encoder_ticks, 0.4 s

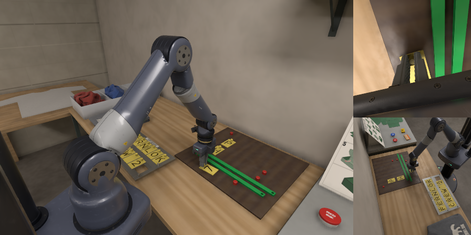R joints 20 55 87 1 38 -93, 497 -161 31, 0 1 -100, 95 -30 0, 11. Torso joints 549. Base. Camera -200 -370 625, 80 40 -45, 44 -90 -1
2280,2675,3034,2056,2485,984,11,549,0,0,2048

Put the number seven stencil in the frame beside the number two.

2254,2602,3084,2055,2507,1119,7,549,0,0,2048
